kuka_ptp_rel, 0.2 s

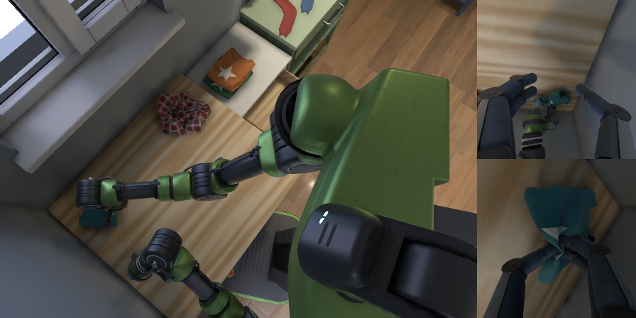R joints -18 27 69 2 -110 9, 633 -50 832, 41 7 -91, 89 15 42, 0, tips 0 -6 141, 12 9 145, -12 10 145. L joints -35 -5 130 -46 -109 -98, 422 82 963, 25 -11 -96, 46 89 2, 60, tips 0 39 146, 12 -38 146, -12 -38 147. Torso joints 646. Base. Camera 180 4 1918, 3 -28 -96, -98 -20 3

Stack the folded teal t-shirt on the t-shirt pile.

R: PTP_REL {A1 -0.11, A2 -0.34, A3 2.50, A4 -0.32, A5 0.34, A6 0.76}
R: SET_middle({middle_x 0.0, middle_y -1.3, middle_z -0.2})
L: GRIP(59.9)
